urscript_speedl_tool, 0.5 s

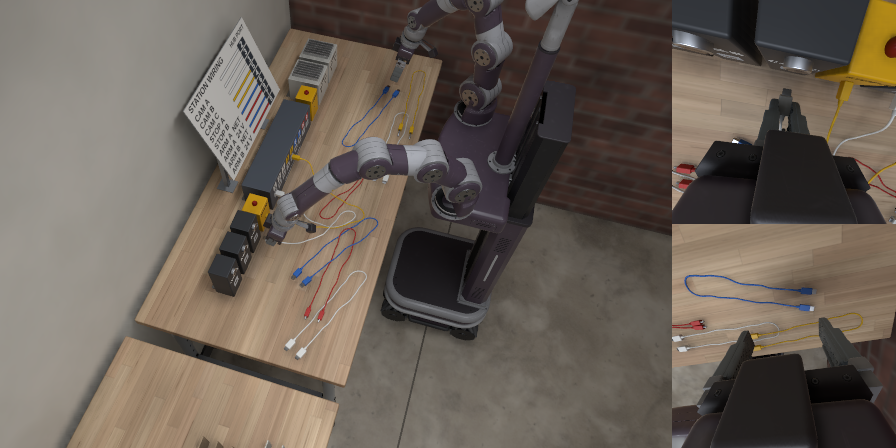R 222 1366 1494, -21 98 7, 29 0 96, 94. L -196 1480 862, -33 94 9, 29 0 96, 17. Base. Camera 1551, 0 85 53, 100 0 0

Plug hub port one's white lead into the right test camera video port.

speedl(in_tool([0.000, 0.000, 0.000, 0.00, 0.00, 0.00]), a=5) # right
rq_move(0) # right
speedl(in_tool([0.015, 0.000, 0.027, 0.00, 0.00, 0.00]), a=5) # left
rq_move(255) # left
set_base([0.000, 0.000, 0.000])
